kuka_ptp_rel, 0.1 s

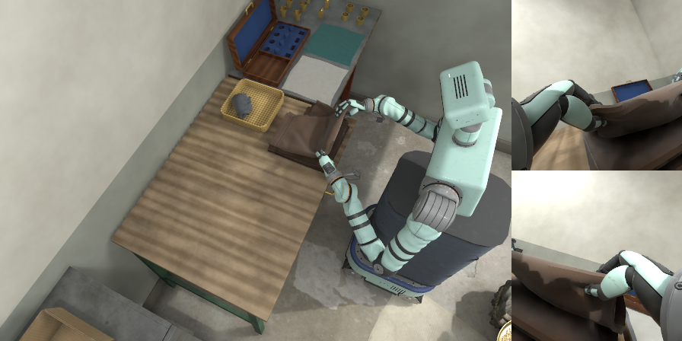R joints 4 13 1 124 70 -37 -4, 490 -155 895, 57 64 -51, 67 0 75, 3, tips 13 27 105, 18 43 106, 3 42 106. L joints 14 25 -25 122 13 -21 49, 489 52 896, 53 -70 -47, -66 0 -75, 2, tips 9 -26 104, 18 -40 105, 3 -42 107. Torso joints 191. Base. Camera 309 858 2148, 26 -43 -86, -89 -44 -5

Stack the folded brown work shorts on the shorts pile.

R: PTP_REL {A1 -0.29, A2 0.02, A3 -0.32, A4 0.12, A5 -0.15, A6 0.48, A7 -0.52}
R: GRIP(0.0)
L: PTP_REL {A1 -0.24, A2 0.23, A3 0.06, A4 0.12, A5 0.01, A6 0.24, A7 -0.03}
L: GRIP(0.0)
